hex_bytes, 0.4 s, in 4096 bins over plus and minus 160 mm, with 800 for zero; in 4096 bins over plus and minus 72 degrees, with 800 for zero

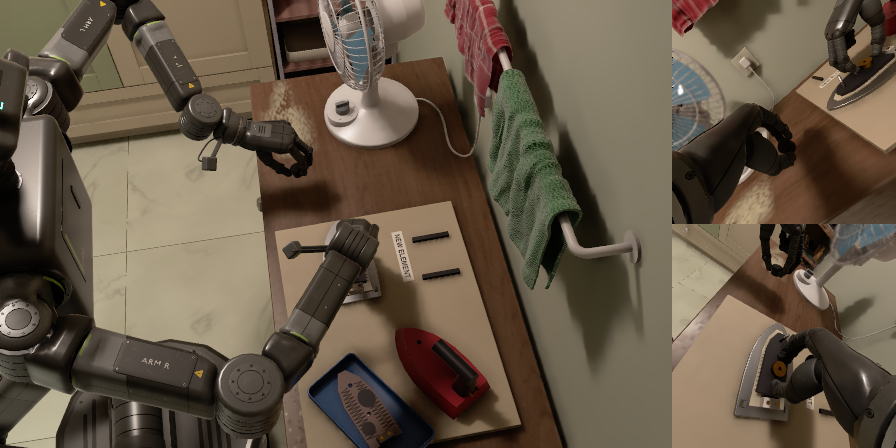R -56 1288 825, 0 100 0, 2 0 100, 35, tips 15 22 124, 24 71 125, 6 72 125, -10 40 65, -22 40 58. L -164 1271 1038, 37 93 -1, -93 37 4, 20, tips 15 -29 124, 23 -62 126, 6 -65 126, -10 -41 64, -21 -39 58. Camera 1343, -5 82 58, 100 6 0

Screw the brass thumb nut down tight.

7FF80E81A7F37FF4F4BAA7FF8378008017D38008007CC80180080080080D7FC8047FA800803800800800D3A800800800800800800800800800800800800800800800
